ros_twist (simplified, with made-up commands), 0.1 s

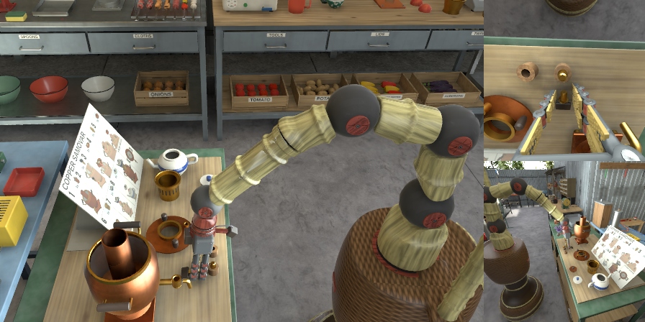R 617 59 39, 12 3 -99, -23 97 0, 34. Camera 458 771 1072, 4 -76 -65, -100 -8 3

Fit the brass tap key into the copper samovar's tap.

twist: {linear: {x: 0.023, y: 0.001, z: 0.066}, angular: {x: -0.01, y: 0.13, z: -0.09}}
gripper: {position: 0.050}
